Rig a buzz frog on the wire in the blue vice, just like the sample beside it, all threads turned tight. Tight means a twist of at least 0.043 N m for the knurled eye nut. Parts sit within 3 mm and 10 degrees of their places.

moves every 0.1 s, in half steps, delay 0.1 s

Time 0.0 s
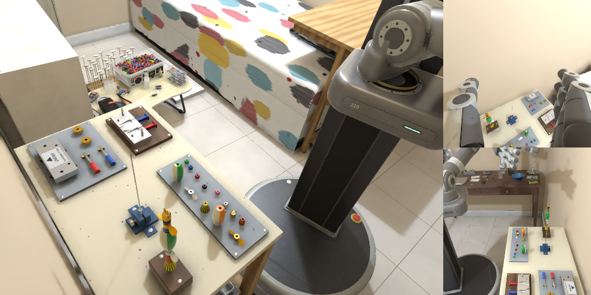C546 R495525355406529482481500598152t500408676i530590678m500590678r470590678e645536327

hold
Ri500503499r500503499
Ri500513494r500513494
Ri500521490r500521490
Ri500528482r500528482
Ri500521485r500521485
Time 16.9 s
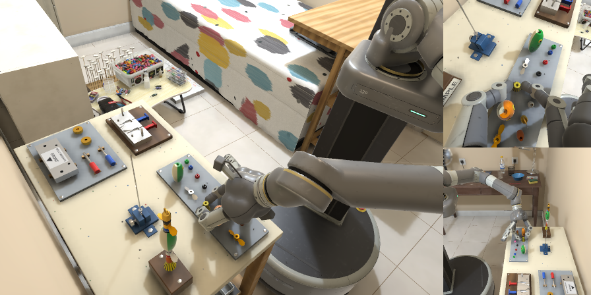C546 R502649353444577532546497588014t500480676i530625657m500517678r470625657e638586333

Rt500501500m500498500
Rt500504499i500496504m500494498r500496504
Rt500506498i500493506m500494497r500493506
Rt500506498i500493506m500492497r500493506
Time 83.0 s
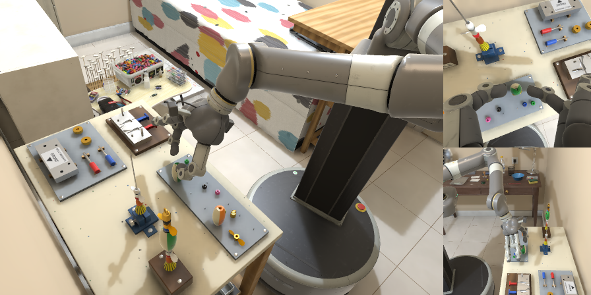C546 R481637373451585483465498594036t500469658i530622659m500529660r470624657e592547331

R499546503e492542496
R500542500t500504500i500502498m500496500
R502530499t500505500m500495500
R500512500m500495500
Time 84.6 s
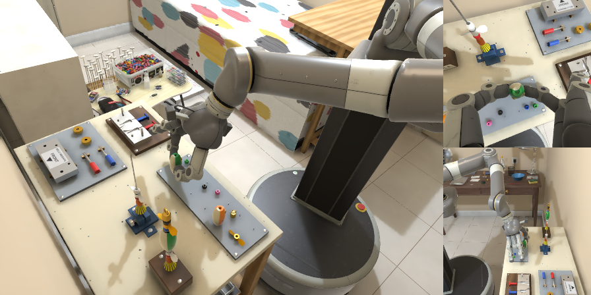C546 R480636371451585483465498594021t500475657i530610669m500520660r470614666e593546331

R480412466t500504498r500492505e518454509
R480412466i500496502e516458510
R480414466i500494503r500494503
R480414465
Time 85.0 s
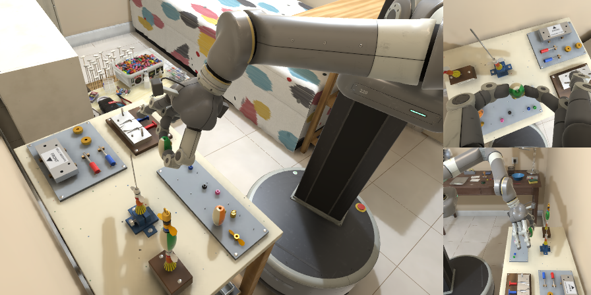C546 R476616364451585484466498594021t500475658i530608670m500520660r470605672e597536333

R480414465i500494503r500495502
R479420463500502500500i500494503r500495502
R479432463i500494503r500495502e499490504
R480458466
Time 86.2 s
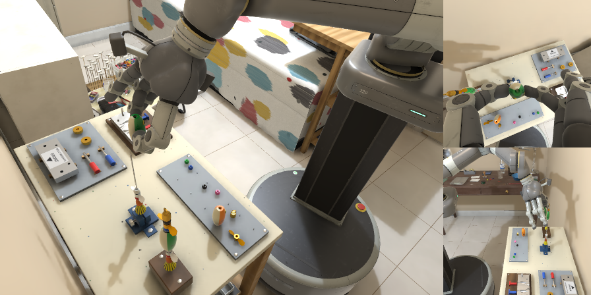C546 R467592349450585484467498594021t500475657i530595677m500520660r470594676e597529335

R489506480500502500500
R486506477
R489504478502502499500
R494504487
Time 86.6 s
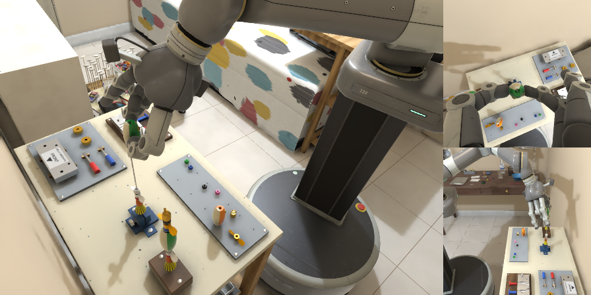C546 R465593346450586485468498595021t500475657i530595677m500520660r470594676e596531335

R497506497
R498508501
R501512502
R501520502
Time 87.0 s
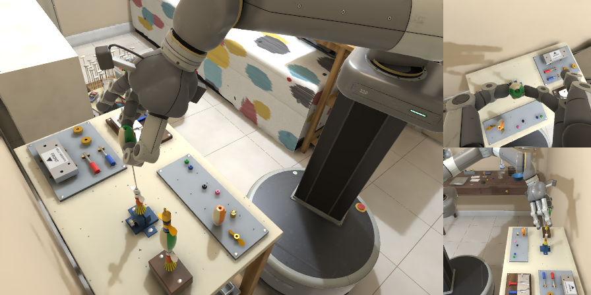C546 R464595344451586486468497595021t500475657i530595677m500520660r470594676e595532334

R500530500
R499548498e499532490
R500566500
R500574500
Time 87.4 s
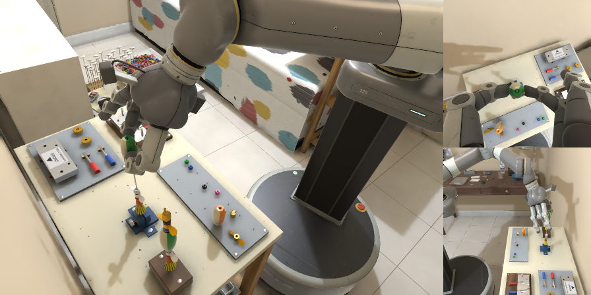C546 R464602344451586486468497595021t500475657i530595677m500520660r470594676e595536333

R502572499t500503499m500494498
R502560499t500501499m500498499
R500540500t500499500m500501500e502528493
R500520500t500498500m500502500
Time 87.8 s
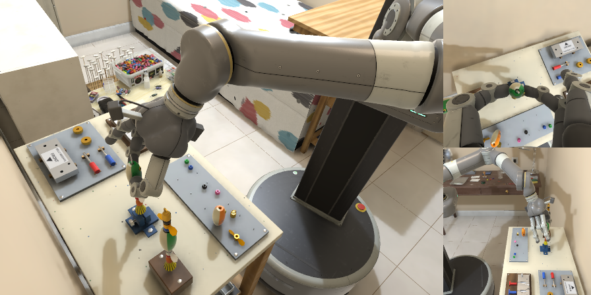C546 R464617344451586486468497595022t500475658i530595677m500520660r470594676e594544331

Rt500496500m500503500
Rt500495500m500504500
Rt500493500i500515492m500508500r500514493
Rt500496500i500522487r500520489
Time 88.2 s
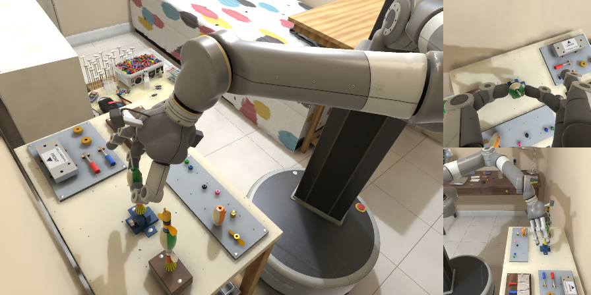C546 R464620344451586486468497595028t500472658i530595677m500523660r470594676e594546331

Ri500522486
Ri500514490m500502500r500515490
R512498504500502500500i500510492r500512491
R528496514i500507494r500510492
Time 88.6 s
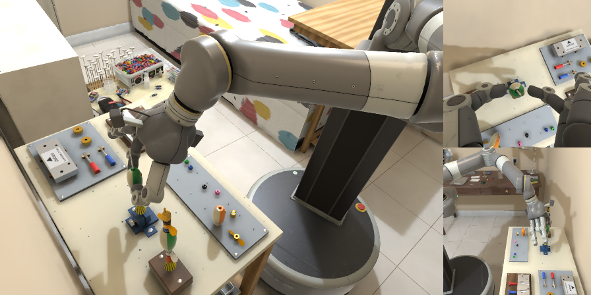C546 R464620344451586486468497595039t500468657i530617663m500530660r470614665e594546331

R540508531500512500500
R542526551502524499500t500502501i500503497m500498500r500504497
R537540561501530497500t500511501m500490500e532536489
R534546565501532497500t500502500i500501500m500497499r500500501e522546491
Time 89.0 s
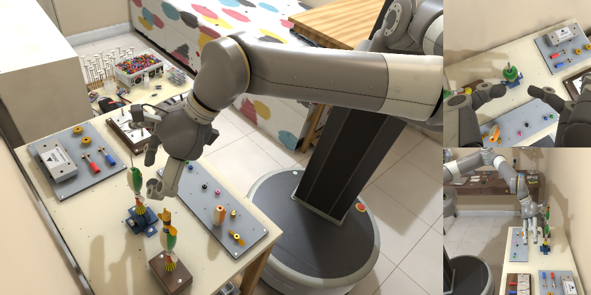C546 R472622351449586491478497597038t500468658i530624658m500530660r470624657e601547329

R532546565501534497500i500501500m500499500r500499500
R534546565501534497500t500502500m500495500
R532546565501532497500t500503500m500495500r500501499
R532546565501532497500t500504500
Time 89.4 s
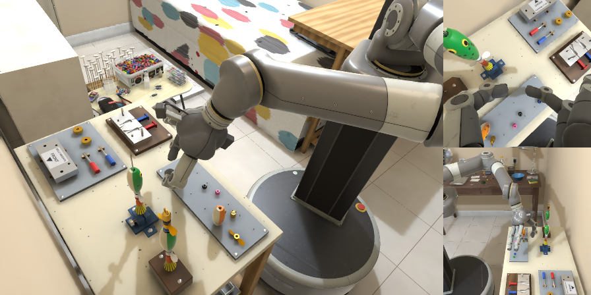C546 R480632366450587504503497600030t500471658i530625656m500525660r470623658e605556328

R531544563501532497500t500505500m500497500e511540496
R530542558501530497500m500498500e506540498
R523538543499524498500t500504500
R513530527500514500500t500500499m500498499
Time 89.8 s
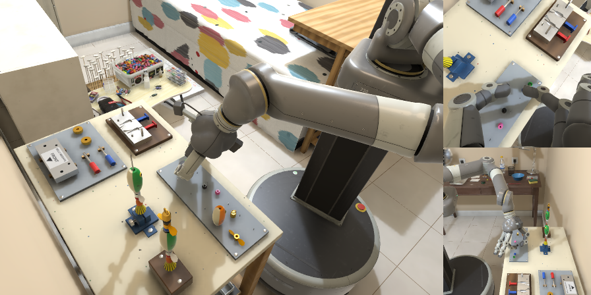C546 R487642380454587516527497596020t500476659i530623659m500520660r470625657e607565327

R506520513502506499500t500500499m500499500
R503512503t500500499m500498499
Rt500503498i500499500m500496498r500496503
R498502501t500502500i500502498m500501500r500501500
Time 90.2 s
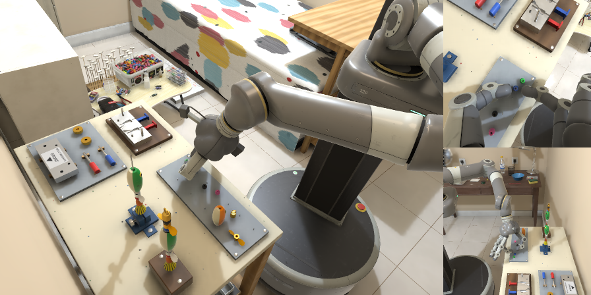C546 R489647384455587519534497594017t500477658i530623659m500518660r470625657e607568327

Ri500503497m500501501
R500500500
Rm500501501
R500506500
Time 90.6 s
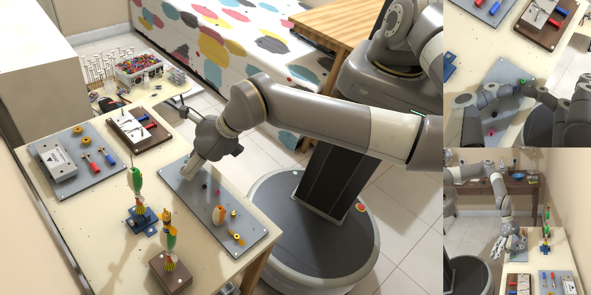C546 R489648384455587519534496594016t500479658i530622660m500518660r470625656e607568327

R499514503i500504496
R499520503
R500522500t500502500i500503497m500498500
R501518497t500505500m500495500
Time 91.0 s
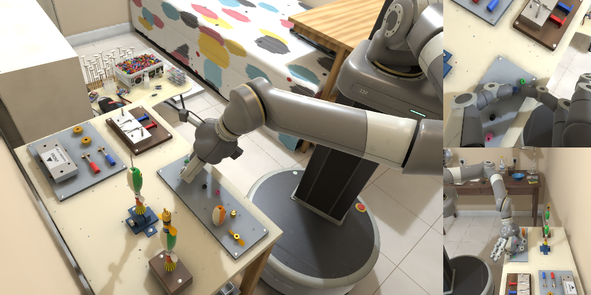C546 R489651384456587519534496594016t500479658i530622660m500518660r470625656e606570327

R499510498
R500504500t500504500m500495500
Rt500504500m500495500
Rt500499500m500499500
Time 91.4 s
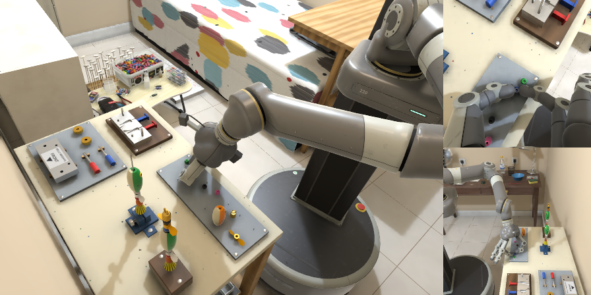C546 R489653384455587519534496594007t500484658i530621660m500513660r470625656e606572328

Rt500500499i500503497m500497498r500498502
R500502500t500502498i500499501m500495496r500493506
R500498500i500494504m500494496
R500494500t500504498i500492506m500494497r500493506
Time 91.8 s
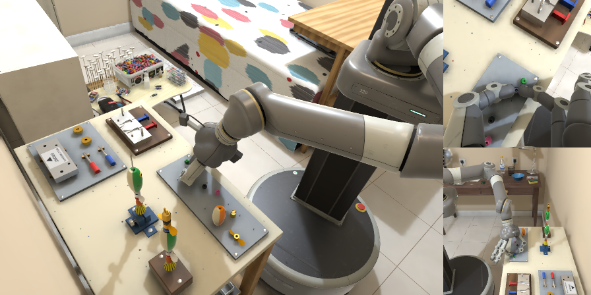C546 R489653384455587519534496594005t500484657i530620662m500512659r470622659e606572327

R500488500i500492506r500492506
R500482500i500492505r500492506
R496466493t500504498i500492505r500492506e500484500
R490448482i500492505r500492505
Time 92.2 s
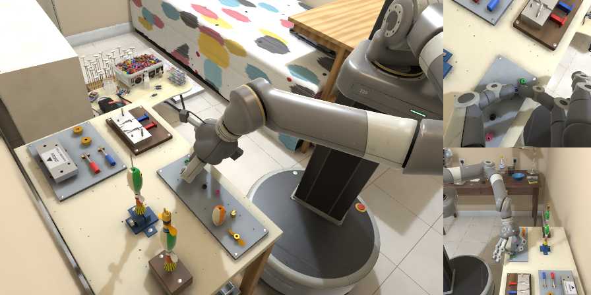C546 R489650384455587519534496594005t500484657i530610669m500512659r470613666e606570327

R483432468500498500500i500492505r500492505
R477420457i500492504r500493504
R473414450500498500500i500495503r500492504e501452502
R469414445t500505498i500497501m500494498e497458503
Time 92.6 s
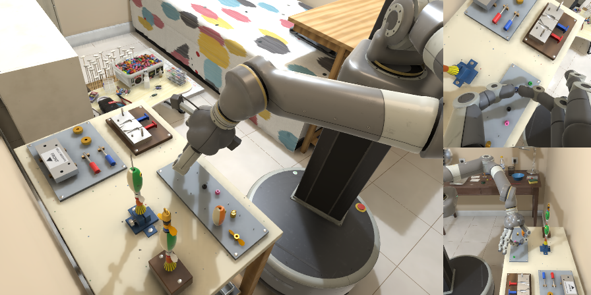C546 R485633376455587518532497595005t500484657i530600674m500512659r470604672e607561327

R469416445500498500500i500497501r500494503e493460504
R469416445500496500500m500493497r500494503e491460505
R469416445i500497501e487462506
R469416445500496500500e481468506
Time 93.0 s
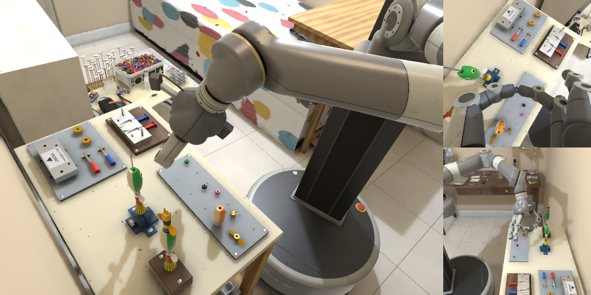C546 R478614363455587518530496595004t500484658i530597675m500512660r470597676e606552328

R468422441
R464430436498496501500
R469454443
R475478456500498500500
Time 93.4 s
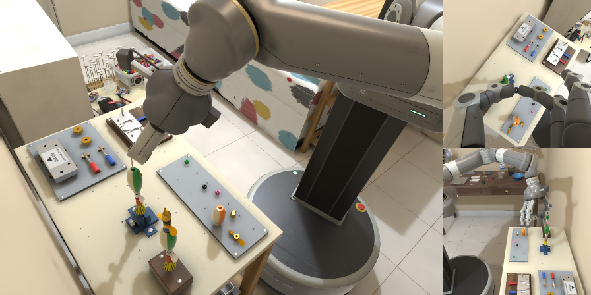C546 R470598350454587516528497596004t500484658i530595676m500512660r470595676e601545330

R484496471500498500500
R492502484
R498504494
R499506498
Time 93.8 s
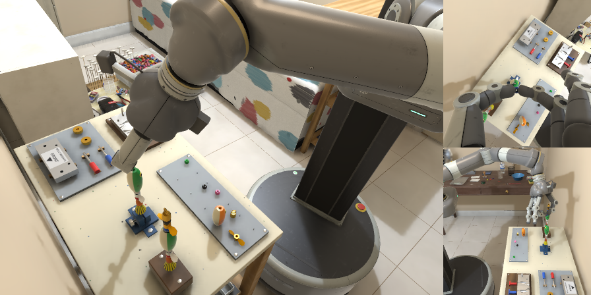C546 R467597344455588516528496596004t500484658i530595676m500512660r470595676e597545330

hold
hold
hold
R488504502
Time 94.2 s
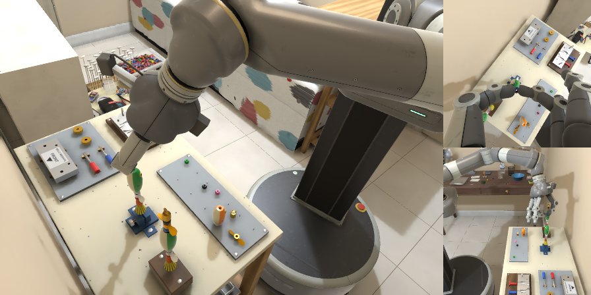C546 R467597344454588516527496596004t500484658i530595676m500512660r470595676e597545330

R478510503499500498500
R484510503
R496506501
R502506499
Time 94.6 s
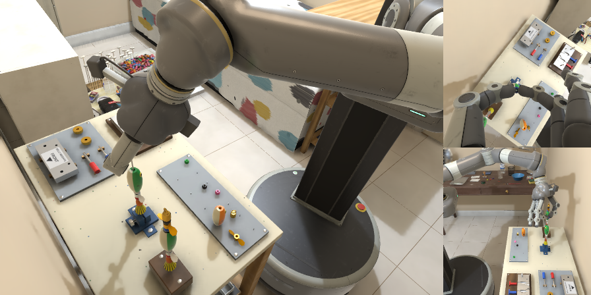C546 R464599345455588516527496596004t500484658i530595676m500512660r470595676e594545331

R500512500
R498518501
R500522500
R502528499
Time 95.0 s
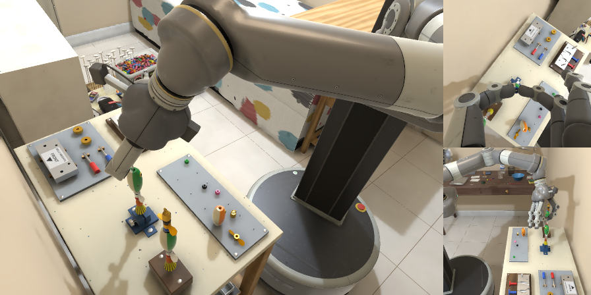C546 R464602345455588516527497596004t500484658i530595676m500512660r470595676e594547331

R500534500t500504498m500494498
R500530500t500501499m500498499
R500522500t500499500m500501500e501516497
R500512500t500498500m500502500e499512498
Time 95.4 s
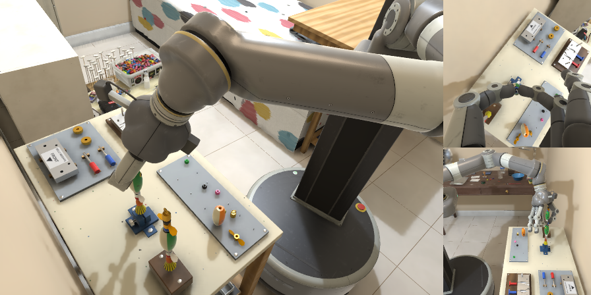C546 R464609345455588516527496596004t500484658i530595676m500512660r470595676e594550330

Rt500496500m500504500e500502500
Rt500495500m500505500
Rt500495500i500514493m500506500r500515492
Ri500517491r500517491
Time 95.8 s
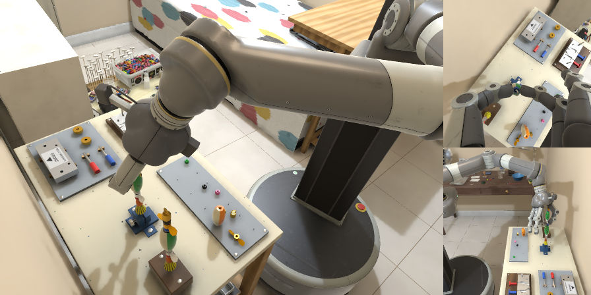C546 R464610345455588516527497596012t500481658i530596676m500516660r470595676e594551330

Ri500517490r500517490
Ri500515489r500515490
R516498497i500513490r500512491
R537494492i500510492r500511491
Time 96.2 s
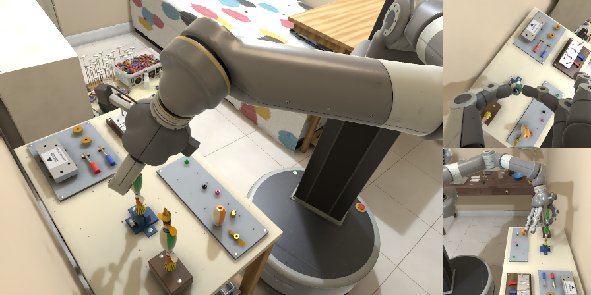C546 R465610345455588516527496596018t500478658i530616664m500519660r470616665e594551330

R563498488i500506495e558504491
R588510486t500502500i500503497m500499500e585512491
R598526484i500501499m500497499e595520494
R598536484t500501500i500501499m500499500r500503497
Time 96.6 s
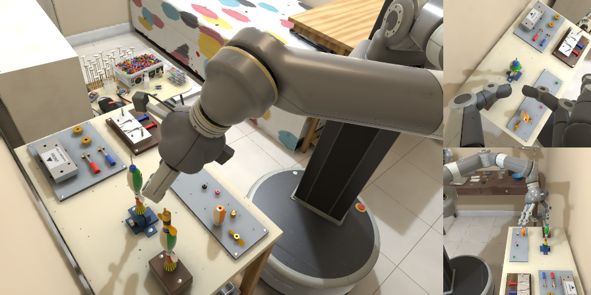C546 R480611342455588516527497596017t500479658i530624657m500519660r470621660e608552328

R590552487502504499500t500501500r500505496
R581568490
R572578489500504500500r500504496
R568580490500506500500r500501499
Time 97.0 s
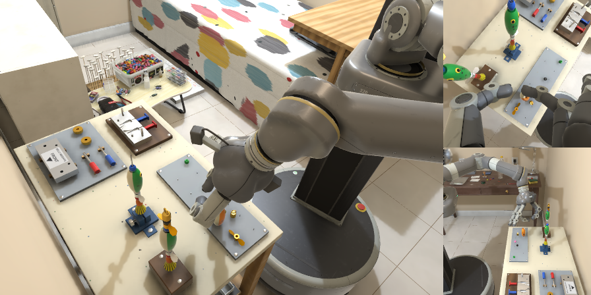C546 R500624339455588517529497596015t500480658i530624657m500518660r470624657e628560329

R566582491500506500500e561568518
R565580491500504500500
R553566493502504499500
R532548496
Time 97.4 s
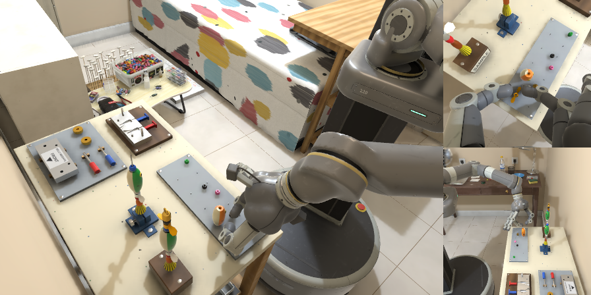C546 R515642337455587519533497594015t500480658i530624657m500518660r470625657e643574333

R514532498
R504516499
R502506499
hold
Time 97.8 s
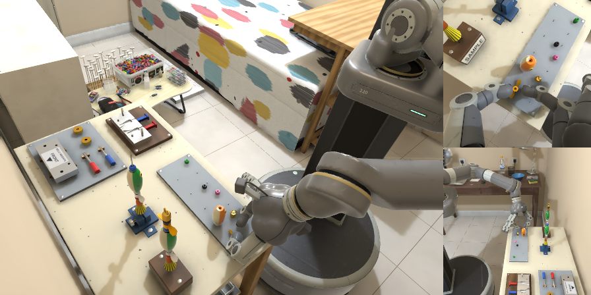C546 R517647336455587519534496594015t500480658i530624657m500518660r470625657e646579335

hold
R500514500
R499526498t500504500m500496500
R499522498t500505500m500495500
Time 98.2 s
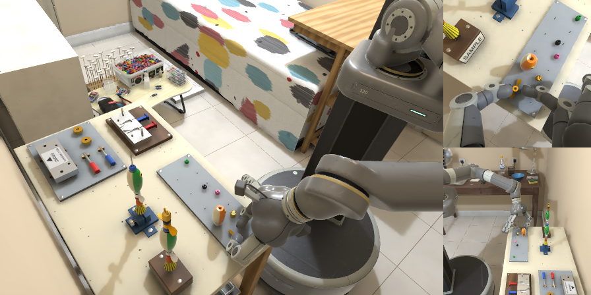C546 R518650336455587519533496594015t500480658i530624657m500518660r470625657e646580335

R500510500m500495500
R500504500t500504500m500495500
Rt500504500m500495500
Rm500498500
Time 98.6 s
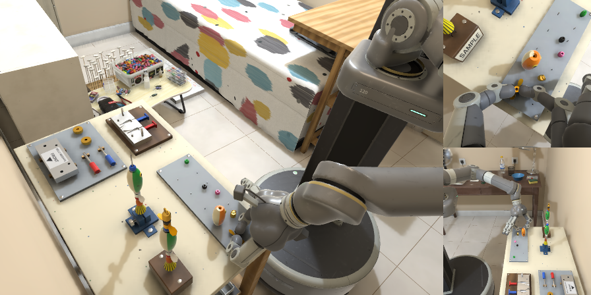C546 R518652336455587519533496594005t500485658i530624657m500513660r470625657e646582335

Rt500500499i500499501m500497498r500499501
Rt500501498i500495504m500495496r500495504
R500496500i500493506r500493506
R500490500t500503498i500492506m500494497r500493506
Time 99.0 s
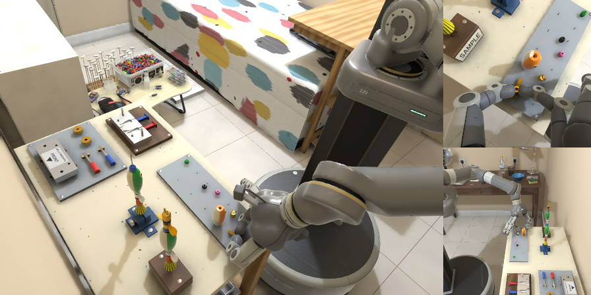C546 R518652336455587519533496594004t500484658i530622659m500512660r470622659e646582335

R500486500t500504498i500492506m500494498r500492506
R498480501t500503499i500492506m500496499r500492506
R498462501i500493505r500493505
R494444502500502500500i500493504r500494504e498470494
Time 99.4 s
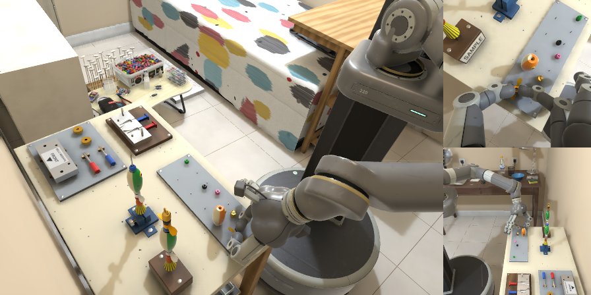C546 R517648336455587519533496594004t500484658i530613666m500511660r470613666e646580334

R480428504i500495503e482464489
R461418509500504500500e463452483
R444420510500506500500r500498501
R436426511500506500500
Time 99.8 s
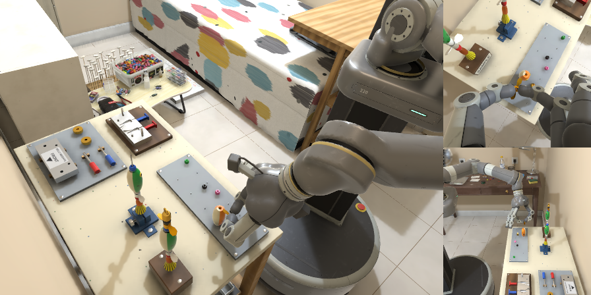C546 R511631337456587520536497593004t500484658i530607670m500511660r470609669e642571332

R432428512
R432430512500504500500
R432430512500506500500
R432430512501506502500
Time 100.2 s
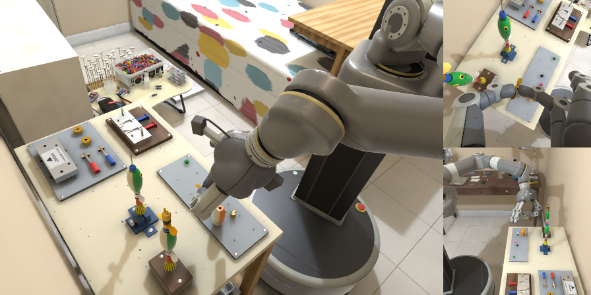C546 R497615340457588522539496592004t500484658i530607670m500511660r470607670e627559328

R433430514501506502500
R430432512501506502500
R428444513498506501500e423476504
R428458513498506501500
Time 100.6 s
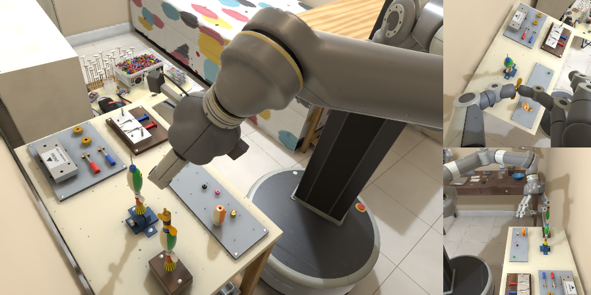C546 R481600343458587524544496590004t500484658i530607670m500511660r470607670e611550328

R441476511t500503498r500499501
R460490507501502502500
R478500503501502502500i500499501r500498501
R490504501r500499500
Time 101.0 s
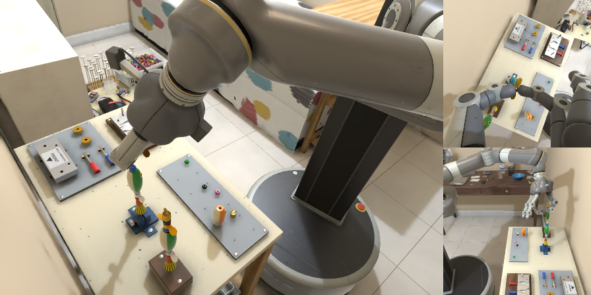C546 R470596345458587526546496588004t500484658i530607670m500511660r470607670e597547330

R496506501
R500504500i500501500r500501499
hold
hold
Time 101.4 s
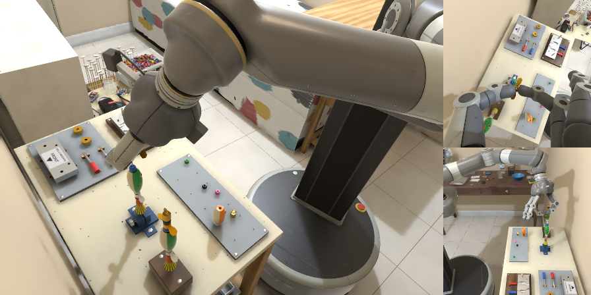C546 R469597345458587526547496588004t500484658i530607670m500511660r470606670e596548330

hold
R487504498500498500500i500501499r500501500
R474508498500494500500
R479510501
R494506500i500499500
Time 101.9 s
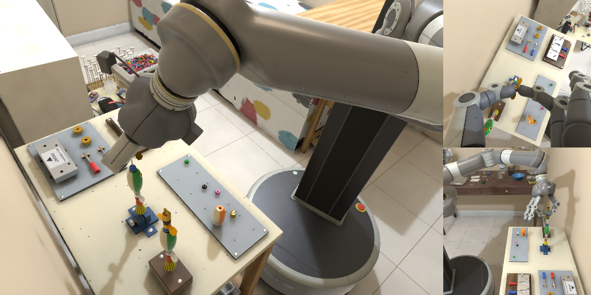C546 R466598345458587525545496589004t500484658i530608670m500511660r470607670e594548330

R501506497
R500512500
R501520502
R500526500t500502499m500497499
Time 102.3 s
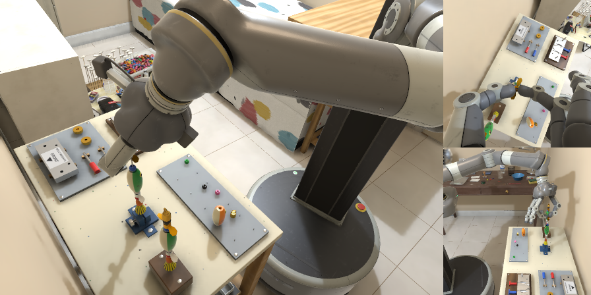C546 R465600345457587525544496590004t500484658i530607670m500511660r470607670e593549330

R500528500t500501500m500499500
R500526500t500499500m500501500
R500516500t500497500m500502500
Rt500496500m500504500
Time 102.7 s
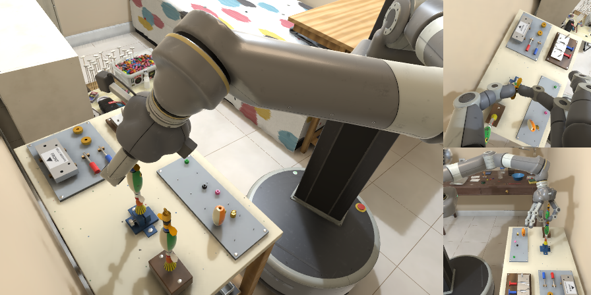C546 R465605345458587525544496590004t500484658i530607670m500512661r470607670e593552330

Rt500495500i500507495m500507500r500507495
Ri500512492r500512492
Ri500512491r500514490
R502498499i500510493r500511492
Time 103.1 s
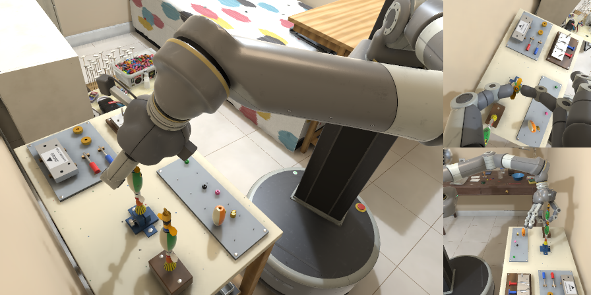C546 R465606345457587525544496590014t500480658i530612666m500517661r470613666e593553330

R508486497i500507494r500506495
R517474494i500505496
R532488502500490500500i500503497r500503497
R547514514500476500500e561486494
